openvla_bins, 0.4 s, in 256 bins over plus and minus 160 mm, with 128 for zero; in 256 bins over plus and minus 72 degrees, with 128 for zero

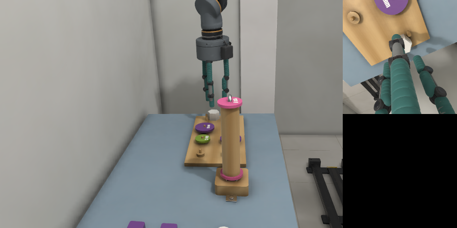R 141 -49 1082, 9 92 39, -99 12 -7, 48. Base. Camera 476, -9 -92 -39

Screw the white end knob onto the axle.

123 127 130 127 118 124 96 128 128 128
